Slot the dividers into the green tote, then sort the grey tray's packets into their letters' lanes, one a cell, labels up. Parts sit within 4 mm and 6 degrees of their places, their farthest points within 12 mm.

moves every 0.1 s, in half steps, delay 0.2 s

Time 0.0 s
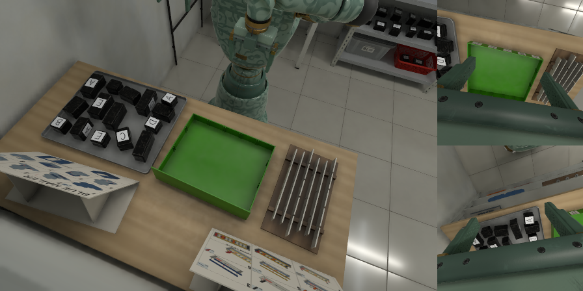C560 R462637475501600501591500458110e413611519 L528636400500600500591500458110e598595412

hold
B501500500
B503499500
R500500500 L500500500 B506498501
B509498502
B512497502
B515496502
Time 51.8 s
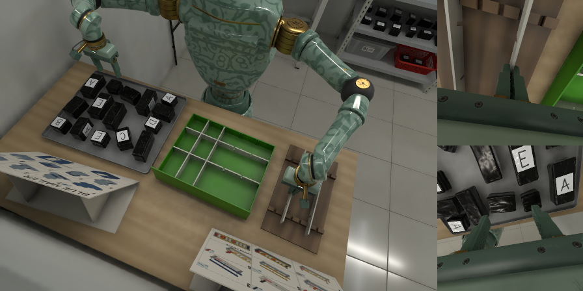C560 R401676426500600500407500537070e380641492 L571702319500600500409500542003e613638378

L450488534502582499500
L449498536502586499500
L449500536503586501500
L449500536503586501500
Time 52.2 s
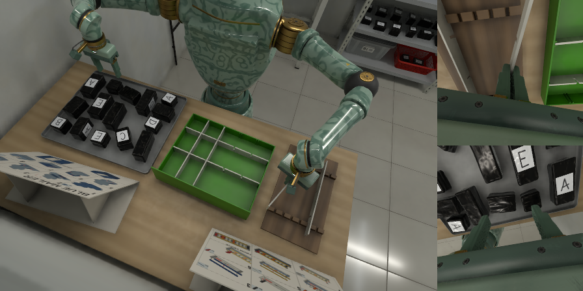C560 R401676426500600500407500537070e380641492 L563696324501600500439501579003e611635377

L449500536503586501500
L449500536501586502500
L449500536501586502500
L449500536502586499500
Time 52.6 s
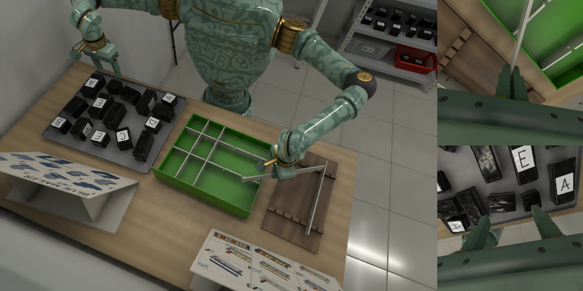C560 R401676426500600500407500537070e380641492 L551696333500600500506500600003e609634376

L448500535502586499500
L448500535500588500500
L451500536501586502500
L451500536503586501500
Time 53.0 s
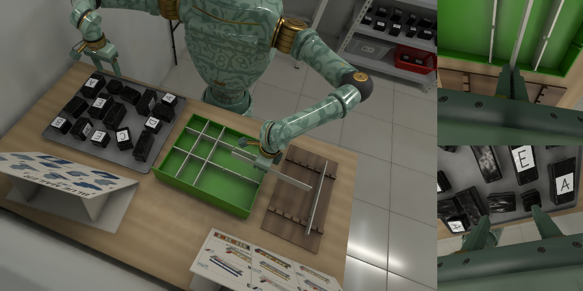C560 R401676426500600500407500537070e380641492 L540696340501600500565500576003e603632373

L449500536502586499500
L449500536500586500500e465484489
L449500536501586502500e465482491
L451500536503586501500e461486490
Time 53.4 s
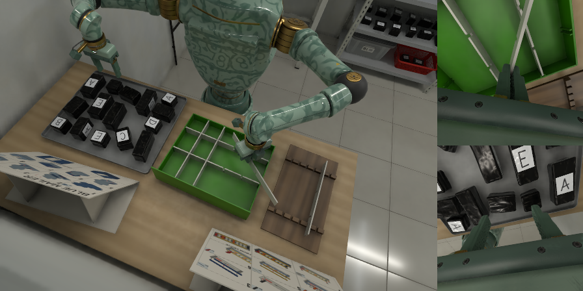C560 R401676426500600500407500537070e380641492 L529697348501600500597499523003e596629371

L452498533502582499500
L457502529500572500500
L473512520500544500500
L491520510500518500500
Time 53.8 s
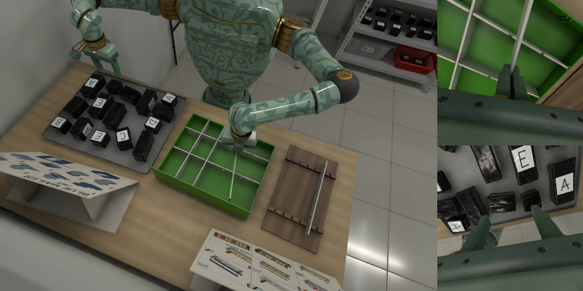C560 R401676426500600500407500537070e380641492 L519697355501600500594499465003e588627369

L501514502
hold
hold
hold
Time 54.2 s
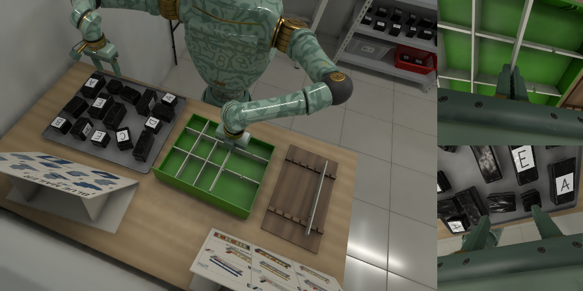C560 R401676426500600500407500537070e380641492 L518700356501600500591499458003e587628369

hold
L502500499
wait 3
L499500492501500502500
L497504484501498502500
L495512487501498502500
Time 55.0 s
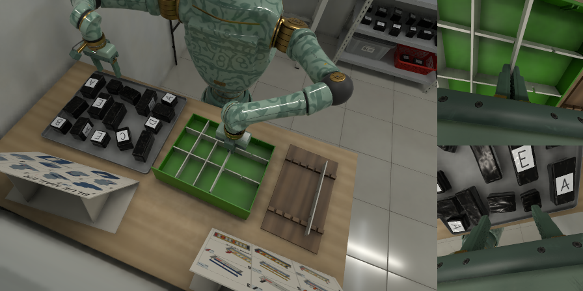C560 R401676426500600500407500537070e380641492 L518700356501600500591499458003e587628369

L496518495
L500520500
L501522502
L501530502
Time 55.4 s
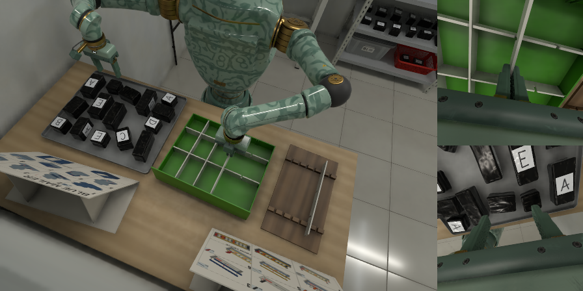C560 R401676427500600500407500537070e380641492 L517703353499600500591501459003e586630368

L501534504
L503536503
L503534503
L501530502
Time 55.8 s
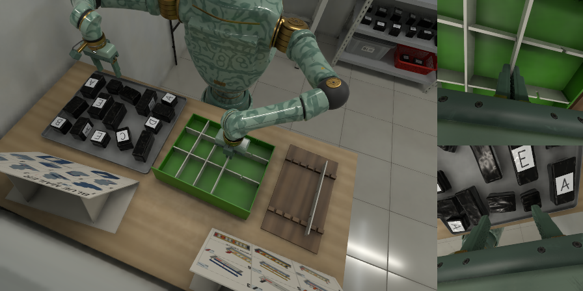C560 R401676427500600500407500537070e380641492 L517709353499600499591501459003e586634367

L501524502
L501516502
hold
hold
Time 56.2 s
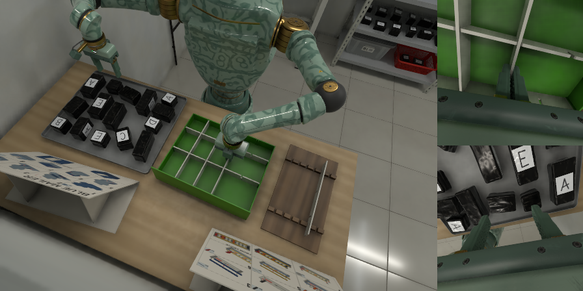C560 R401676427500600500407500537070e380641492 L517712353499600500591501459003e585635367

hold
L503510501502500499517
L503504501
L503500501
L501490502
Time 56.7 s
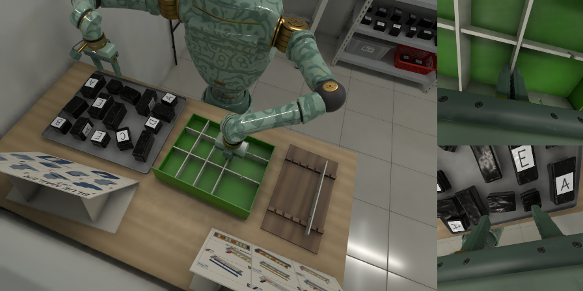C560 R401676427501600500407500537070e380641492 L517713353500600500591500459019e585636367

L501482502
L500472500500498500500
L509452495500490500500
L521440488500476500500
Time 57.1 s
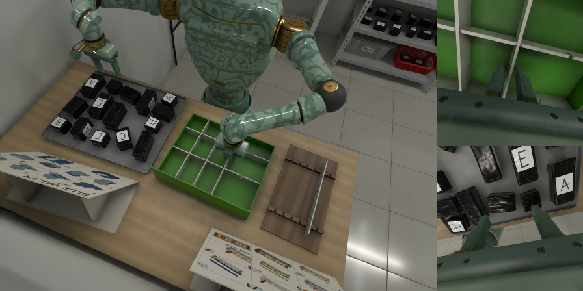C560 R401676426500600500407500537070e380641492 L517710353499600500591501459020e586634367

L541454478500452500500
L559480467500430500500
L569494460500418500500
L569496460500418500500
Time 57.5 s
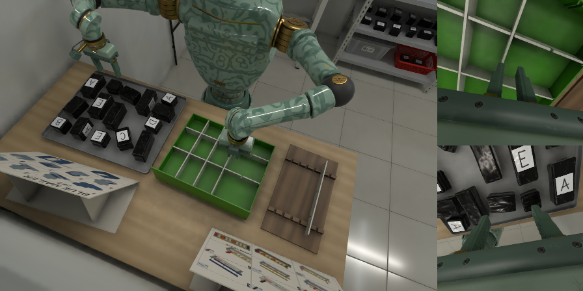C560 R401676427501600500407500537070e380641492 L523701350499600500599501483020e593630370

L569496462499418498500
L567496462499418498500
L567496462499418498500
L567496462499418498500
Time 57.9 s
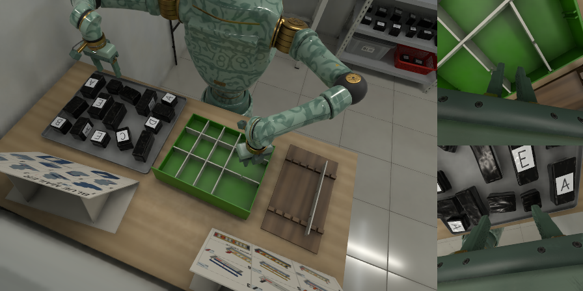C560 R401676427501600500407500537070e380641492 L539700340499600500587500549020e603632373

L569496460499418498500
L569496460500418500500
L569498462500420500500
L569496462499420498500
